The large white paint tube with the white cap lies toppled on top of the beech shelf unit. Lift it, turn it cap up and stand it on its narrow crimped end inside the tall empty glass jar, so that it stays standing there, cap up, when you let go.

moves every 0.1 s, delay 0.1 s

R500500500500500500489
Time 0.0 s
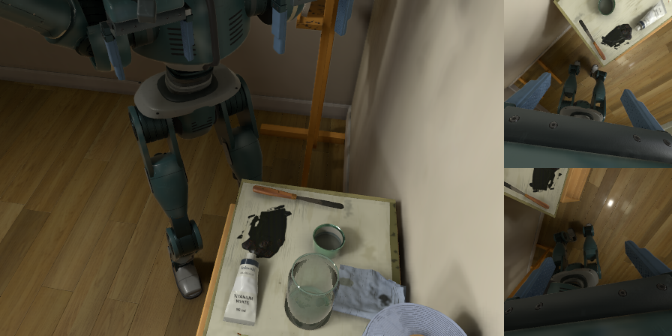C547 R458612407501600500413500451110e383572407 L523603412500600500413500451110e551563480

R503503498499501500500
R507508495498502500481
R514516490497505500500
R520522485495507499485
R526529481493509499500e521495494
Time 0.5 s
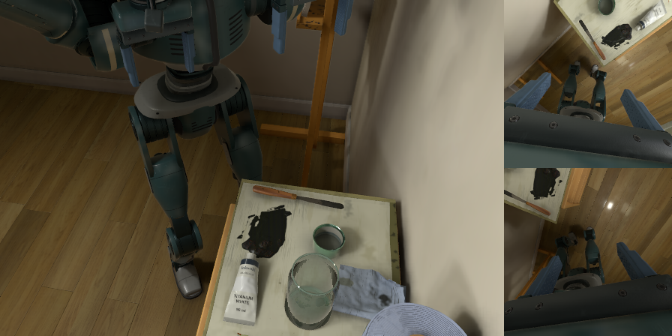C547 R462616405501600497410499456082e386572406 L523603412500600500413500451110e551563480

R529533478492510499486e526495493
R530536477492511499500e530496492
R531537475491511498486e533497491
R530538475491511498500e535499491
R529538476491511498486e537501492
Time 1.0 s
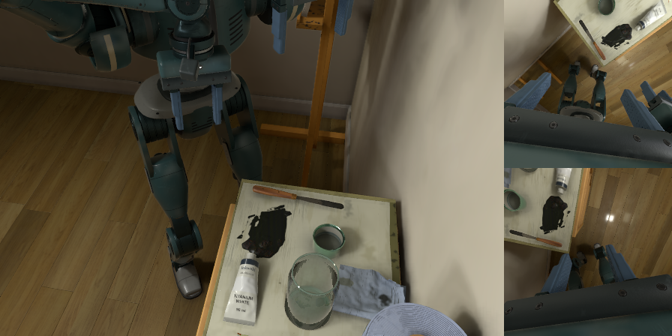C547 R477634393501598482404496474052e400570402 L523603412500600500413500451110e551563480

R528539475491511498500e539503492
R528539475491511498486e541506493
R526540475491511498500e542509493
R524540475491511498500e539519488
R522541475491511499500e537525486
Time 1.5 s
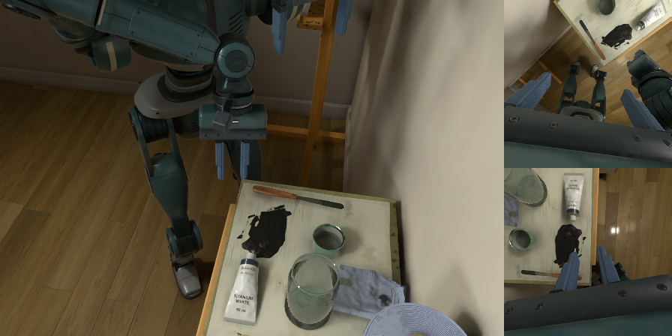C547 R492655381498595468400496494029e421572398 L523603412500600500413500451110e551563480

R519543475491511499500e533532484
R515541477492510498500e527533485
R510537480493509498500e518534485
R505529484494507499500e512529488
R501521489496505499500
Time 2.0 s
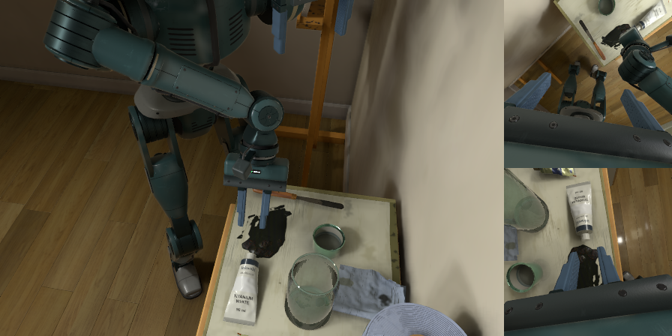C547 R500675369494590456401499512029e437588391 L523603412500600500413500451110e551563480

R500511493497503499500
hold
R500501500
hold
hold
R500503499
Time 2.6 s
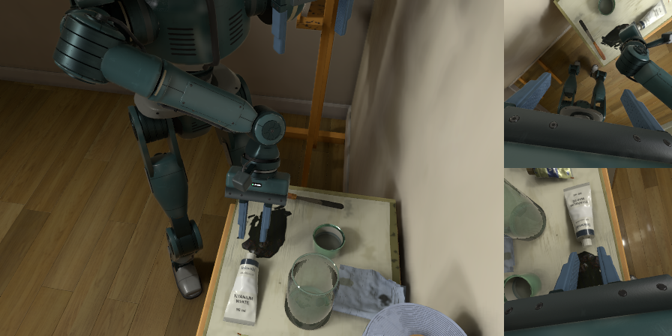C547 R500679367493588453401500516029e439593389 L523603412500600500413500451110e551563480

R501508497e500509496
R500514494e498518492
R499519492500500500496e498519492
R498518492
R499514494500500500496
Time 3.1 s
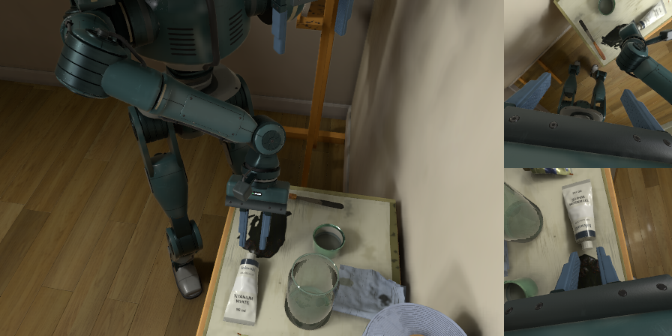C547 R500685365493588454401500516025e439599387 L523603412500600500413500451110e551563480

R500510496
R500506498
R500502499
hold
R500500500500500500493
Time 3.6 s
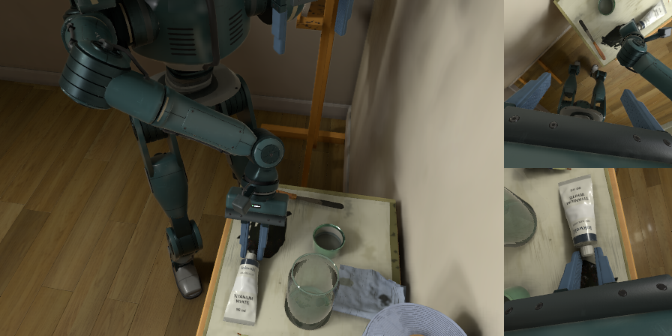C547 R500689363493588454401500516021e439602386 L523603412500600500413500451110e551563480

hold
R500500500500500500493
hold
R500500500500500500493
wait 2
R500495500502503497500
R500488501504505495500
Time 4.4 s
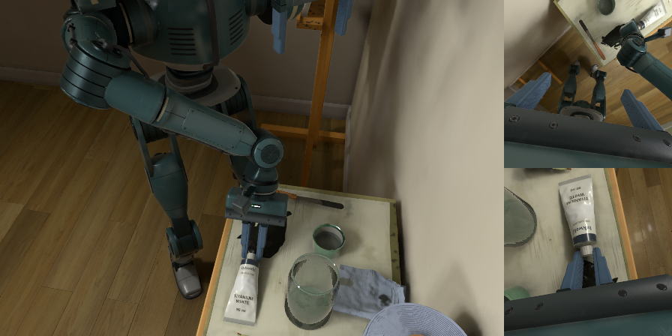C547 R500689363493588454401500516016e439602386 L523603412500600500413500451110e551563480

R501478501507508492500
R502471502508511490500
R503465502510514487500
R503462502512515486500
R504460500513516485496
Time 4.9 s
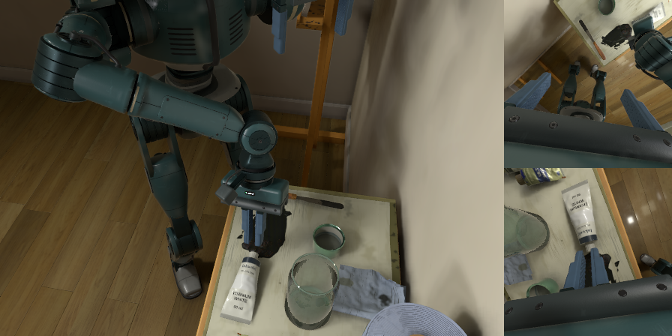C547 R501675364502595468407514535009e430598385 L523603412500600500413500451110e551563480

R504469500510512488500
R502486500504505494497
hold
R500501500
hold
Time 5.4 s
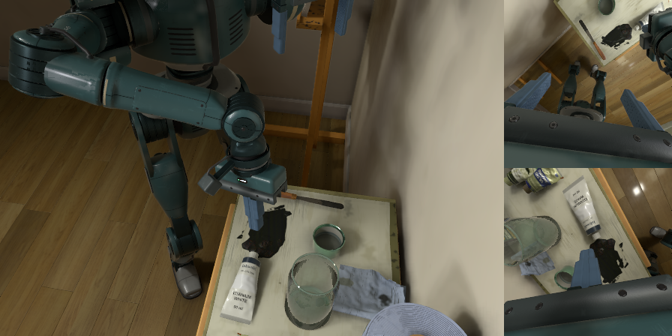C547 R502665364511597478415521549000e422596384 L523603412500600500413500451110e551563480

R500501501500500501529
R500503502498498502500
R501506503497497504500
R501508504495496506500
R501511505494494508500
R500514507493493510500
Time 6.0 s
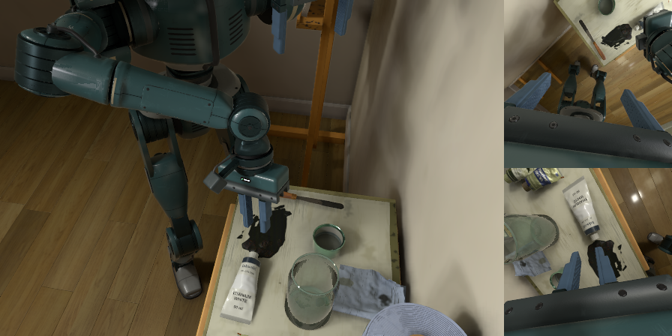C547 R502668365507596474412518545028e425596385 L523603412500600500413500451110e551563480

R501515507492492511500
R501516505492492511500
R500516504492493511500
R500514502493494509500
R500511500495495507500
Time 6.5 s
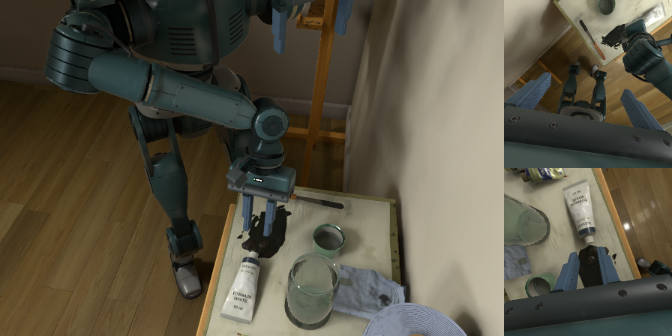C547 R502675368493592461405506531029e436596387 L523603412500600500413500451110e551563480

R499508498496496505500
R499505498498498504500
R499502499499499502500
hold
hold
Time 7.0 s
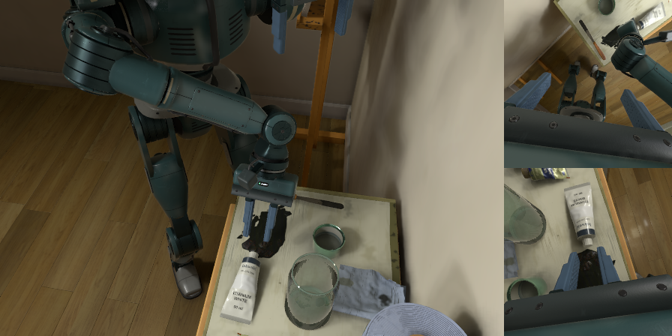C547 R502679368488588455403500525029e441597388 L523603412500600500413500451110e551563480

hold
R500505498
R499511496
R498517494
R498519493500500499496
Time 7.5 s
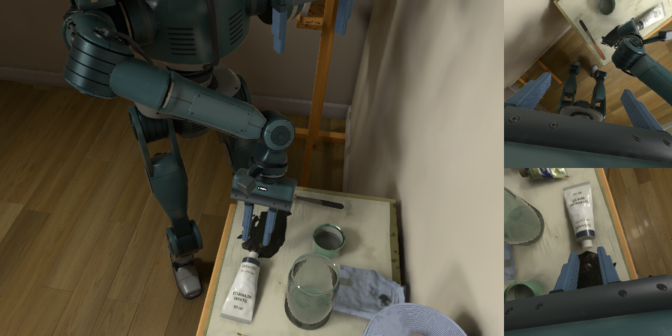C547 R501682367488588455403500525029e441598388 L523603412500600500413500451110e551563480

R498517493
R498513495500500499495
R499508497500500500500
R500505498
hold
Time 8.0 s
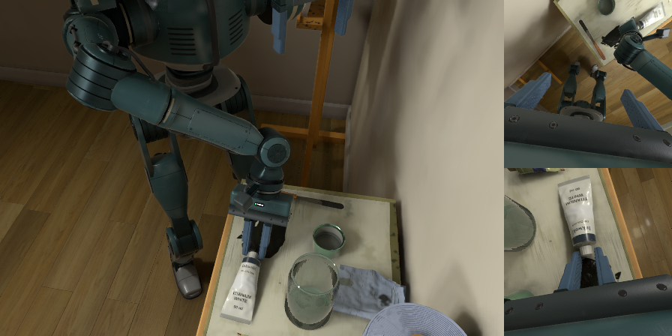C547 R501689364489588455403501525021e441603386 L523603412500600500413500451110e551563480

hold
R500500500500500500493
hold
R500500500500500500493
hold
R500500500500500500493
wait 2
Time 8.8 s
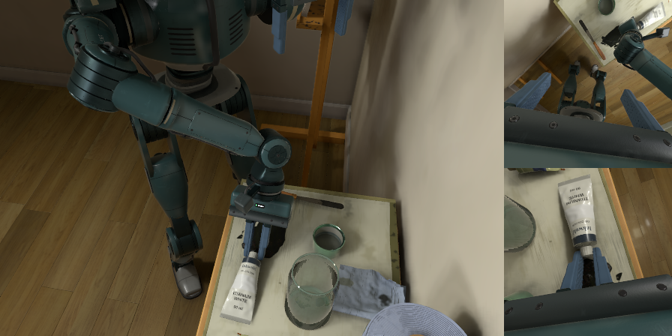C547 R501689363489588455403500525016e442604386 L523603412500600500413500451110e551563480

R500494501502502497500
R501487501503505495500
R501478501505508492500
R502472501507511489500e480485499
R503465501509513486500
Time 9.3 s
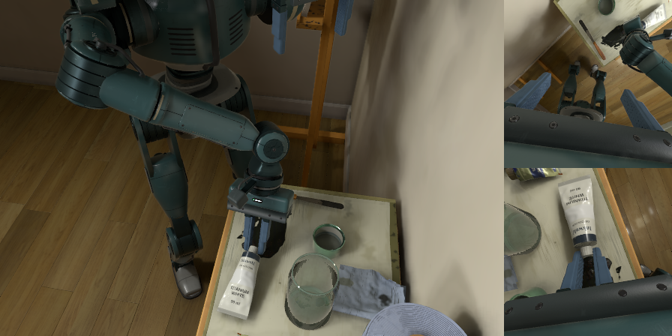C547 R501683364493592461406507533016e438602386 L523603412500600500413500451110e551563480

R504461501511515484500
R504458501511516484500
R505458500511516484500
R506458499511516484500
R507459497511516484500
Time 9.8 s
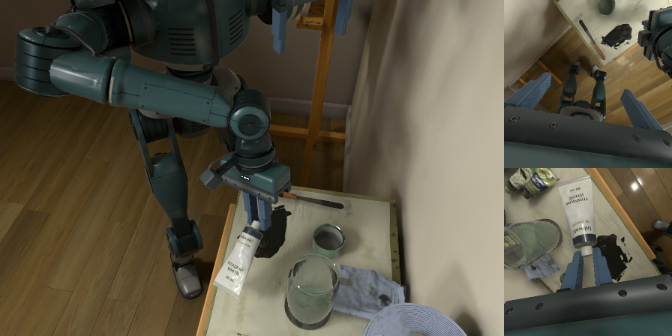C547 R503662364512597480423522560016e424595384 L523603412500600500413500451110e551563480

R508458496511516484500
R509459495511515484500
R510459492510515483500
R511459490510516483500e491495502
R514460488511516484500
